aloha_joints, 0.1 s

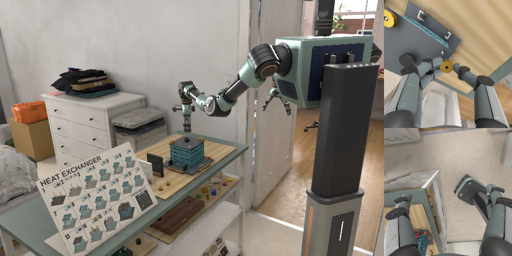R joints 36 -10 77 -9 -113 148, 583 -168 226, -1 0 -100, -83 -56 1, 126, tips 0 -80 143, 12 78 144, -12 79 144. L joints 39 17 61 13 -101 149, 603 384 183, 0 0 -100, 92 -38 0, 17, tips 0 17 145, 12 -18 146, -12 -17 146. Torso joints 917. Base. Camera -940 847 759, 90 -28 -33, -31 -95 -3
[0.687, 0.296, 1.060, 0.235, -1.760, 2.606, 0.13, 0.000, 0.017, 0.145, 0.012, -0.018, 0.146, -0.012, -0.017, 0.146, 0.623, -0.166, 1.346, -0.150, -1.975, 2.587, 1.00, 0.000, -0.080, 0.143, 0.012, 0.078, 0.144, -0.012, 0.079, 0.144, 0.917, 0.000, 0.000, 0.000]

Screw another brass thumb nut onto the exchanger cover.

[0.678, 0.316, 1.048, 0.252, -1.743, 2.881, 0.02, 0.000, 0.011, 0.143, 0.012, -0.015, 0.145, -0.012, -0.011, 0.145, 0.623, -0.166, 1.345, -0.150, -1.975, 2.587, 1.00, 0.000, -0.079, 0.143, 0.012, 0.079, 0.144, -0.012, 0.079, 0.144, 0.917, 0.000, 0.000, 0.000]
